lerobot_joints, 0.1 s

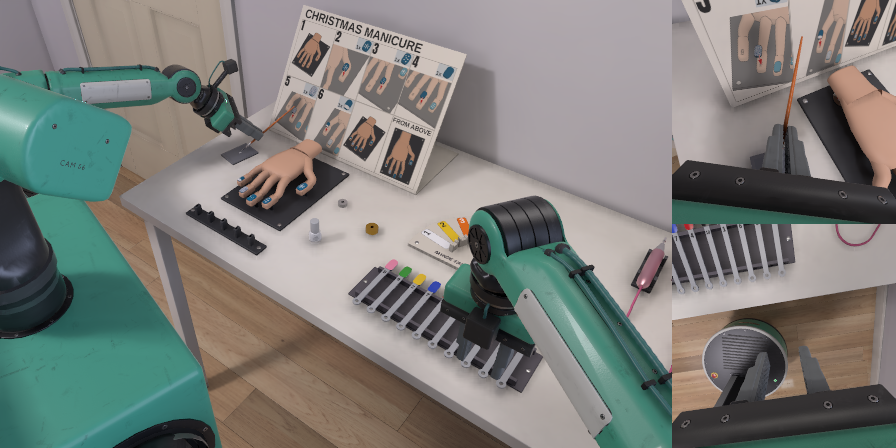R joints 103 52 -87 122 103 -96 54, 469 -214 184, 1 0 -100, 28 -96 0, 36. L joints 69 87 -81 94 103 -36 -20, 614 570 50, 66 -24 -71, -34 -94 0, 4. Torso joints 474. Base. Camera 63 -448 793, 45 59 -67, 79 -61 0
{"right_j1.pos": 103.4, "right_j2.pos": 52.4, "right_j3.pos": -87.5, "right_j4.pos": 121.8, "right_j5.pos": 103.5, "right_j6.pos": -96.4, "right_j7.pos": 54.2, "right_grip.pos": 32, "left_j1.pos": 69.4, "left_j2.pos": 86.7, "left_j3.pos": -80.5, "left_j4.pos": 94.4, "left_j5.pos": 102.6, "left_j6.pos": -35.8, "left_j7.pos": -20.4, "left_grip.pos": 4, "t1.pos": 474.1, "forward.pos": 0.0, "left.pos": 0.0, "turn_left.pos": 0.0}

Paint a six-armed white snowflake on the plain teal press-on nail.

{"right_j1.pos": 103.4, "right_j2.pos": 52.4, "right_j3.pos": -87.4, "right_j4.pos": 121.8, "right_j5.pos": 103.5, "right_j6.pos": -96.5, "right_j7.pos": 54.2, "right_grip.pos": 32, "left_j1.pos": 69.9, "left_j2.pos": 87.6, "left_j3.pos": -79.7, "left_j4.pos": 95.1, "left_j5.pos": 102.7, "left_j6.pos": -37.1, "left_j7.pos": -20.1, "left_grip.pos": 4, "t1.pos": 474.0, "forward.pos": -0.1, "left.pos": 0.0, "turn_left.pos": 0.0}
